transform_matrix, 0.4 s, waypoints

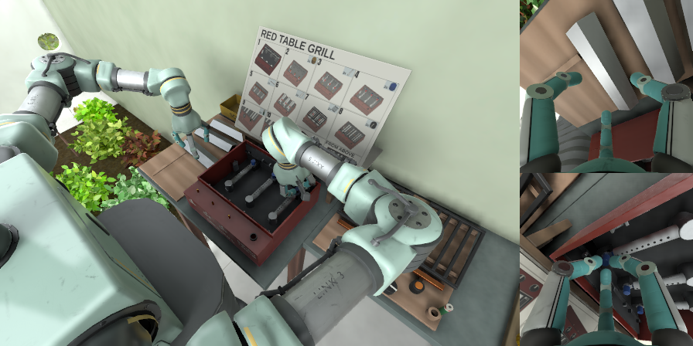R 526 -30 66, 24 0 -97, -48 87 -12, 13, tips 0 -16 146, 13 6 146, -13 6 146. L 452 351 59, 0 0 -100, 100 -7 0, 80, tips 0 48 147, 42 -24 147, -42 -24 146. Base. Camera 147 -286 676, 44 47 -77, 67 -74 -7
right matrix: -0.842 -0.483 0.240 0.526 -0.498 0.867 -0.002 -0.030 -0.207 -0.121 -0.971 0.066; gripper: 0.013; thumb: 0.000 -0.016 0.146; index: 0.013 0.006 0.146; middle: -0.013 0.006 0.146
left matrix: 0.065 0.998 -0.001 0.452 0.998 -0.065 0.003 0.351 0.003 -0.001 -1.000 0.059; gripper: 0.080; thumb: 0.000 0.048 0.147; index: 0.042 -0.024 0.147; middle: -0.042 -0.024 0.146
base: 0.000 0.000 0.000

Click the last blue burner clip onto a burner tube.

right matrix: -0.857 -0.491 0.155 0.532 -0.498 0.867 -0.001 -0.031 -0.134 -0.078 -0.988 0.074; gripper: 0.001; thumb: 0.000 -0.010 0.146; index: 0.007 0.004 0.147; middle: -0.007 0.005 0.147
left matrix: 0.065 0.998 -0.001 0.452 0.998 -0.065 0.003 0.351 0.003 -0.002 -1.000 0.059
